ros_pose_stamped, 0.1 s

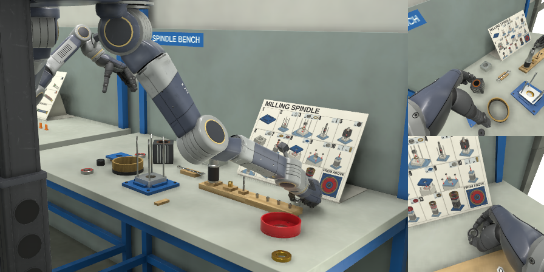R 621 -343 871, 35 61 -71, 87 -50 0, 8, tips 16 30 123, 16 62 125, 6 43 70, -10 40 62, -21 40 56. L 461 350 1154, -8 -33 -94, -97 25 0, 96, tips 15 12 123, 21 -106 124, 4 -106 125, -13 -107 122, -28 -104 102. Base. Camera -586 -1119 1382, 70 68 -22, 70 -71 1
right_pose: {position: {x: 0.6206, y: -0.3426, z: 0.8709}, orientation: {x: -0.800, y: -0.464, z: -0.331, w: 0.189}}
right_gripper: {position: 0.0080}
right_thumb: {thumb_x: 0.0162, thumb_y: 0.0299, thumb_z: 0.1234}
right_index: {index_x: 0.0160, index_y: 0.0624, index_z: 0.1245}
right_middle: {middle_x: 0.0065, middle_y: 0.0433, middle_z: 0.0699}
right_ring: {ring_x: -0.0098, ring_y: 0.0399, ring_z: 0.0616}
right_little: {little_x: -0.0209, little_y: 0.0400, little_z: 0.0557}
left_pose: {position: {x: 0.4614, y: 0.3497, z: 1.1540}, orientation: {x: 0.602, y: -0.780, z: 0.106, w: 0.134}}
left_gripper: {position: 0.0960}
left_thumb: {thumb_x: 0.0150, thumb_y: 0.0120, thumb_z: 0.1231}
left_index: {index_x: 0.0211, index_y: -0.1057, index_z: 0.1242}
left_middle: {middle_x: 0.0040, middle_y: -0.1062, middle_z: 0.1253}
left_ring: {ring_x: -0.0125, ring_y: -0.1069, ring_z: 0.1215}
left_little: {little_x: -0.0281, little_y: -0.1044, little_z: 0.1022}
base: {forward: 0.0000, left: 0.0000, turn_left: 0.000}

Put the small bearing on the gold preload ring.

right_pose: {position: {x: 0.6206, y: -0.3423, z: 0.8701}, orientation: {x: -0.800, y: -0.464, z: -0.331, w: 0.189}}
right_gripper: {position: 0.0000}
right_thumb: {thumb_x: 0.0161, thumb_y: 0.0378, thumb_z: 0.1214}
right_index: {index_x: 0.0168, index_y: 0.0549, index_z: 0.1229}
right_middle: {middle_x: 0.0066, middle_y: 0.0433, middle_z: 0.0664}
right_ring: {ring_x: -0.0098, ring_y: 0.0399, ring_z: 0.0582}
right_little: {little_x: -0.0210, little_y: 0.0400, little_z: 0.0533}
left_pose: {position: {x: 0.4616, y: 0.3496, z: 1.1539}, orientation: {x: 0.602, y: -0.780, z: 0.107, w: 0.134}}
